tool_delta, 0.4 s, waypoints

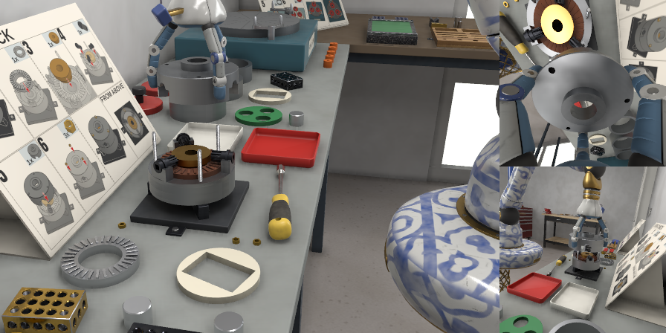R -83 254 877, -1 100 -1, -53 1 85, 125, tips 0 -71 147, 61 36 147, -61 36 147. Base. Camera 426, 0 42 91, 100 0 0

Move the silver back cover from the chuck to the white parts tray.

R441581502499500519485t500531501i458475498m543474497 B500500500
